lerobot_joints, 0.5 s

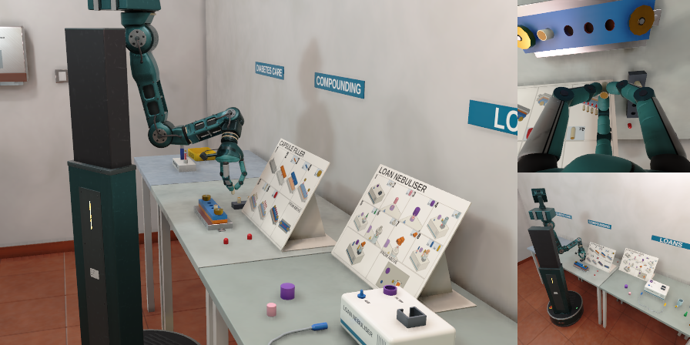R joints 55 5 106 -43 -111 -88, 208 -304 105, 3 -8 -100, 94 34 0, 9, tips 0 -12 152, 12 7 152, -11 6 151. Torso joints 830. Base. Camera -1369 -1661 655, 76 60 -23, 62 -79 0
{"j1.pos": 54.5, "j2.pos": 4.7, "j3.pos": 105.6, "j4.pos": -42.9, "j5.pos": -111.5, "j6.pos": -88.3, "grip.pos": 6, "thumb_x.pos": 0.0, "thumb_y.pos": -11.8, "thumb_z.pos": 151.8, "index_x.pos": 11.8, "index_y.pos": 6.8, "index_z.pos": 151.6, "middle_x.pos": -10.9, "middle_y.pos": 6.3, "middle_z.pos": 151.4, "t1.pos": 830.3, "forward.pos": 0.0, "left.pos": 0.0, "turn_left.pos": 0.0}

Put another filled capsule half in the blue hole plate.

{"j1.pos": 68.9, "j2.pos": -3.1, "j3.pos": 111.5, "j4.pos": -41.9, "j5.pos": -103.1, "j6.pos": -94.4, "grip.pos": 0, "thumb_x.pos": 0.0, "thumb_y.pos": -5.3, "thumb_z.pos": 148.8, "index_x.pos": 2.6, "index_y.pos": 1.3, "index_z.pos": 146.5, "middle_x.pos": -1.8, "middle_y.pos": 0.8, "middle_z.pos": 146.2, "t1.pos": 830.3, "forward.pos": 0.2, "left.pos": 0.0, "turn_left.pos": 0.0}
